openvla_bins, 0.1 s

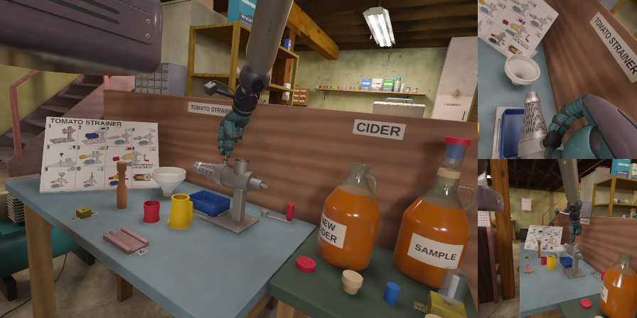R -38 -22 760, -11 98 19, -35 -22 91, 18, tips 15 28 124, 24 61 125, 7 62 125, -10 43 56, -22 42 51. Camera 1110, 9 -97 -21

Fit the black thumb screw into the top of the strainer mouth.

128 128 128 125 158 135 9 128 128 128 128 128 128 128 128 128 128 128 128 128 128 128
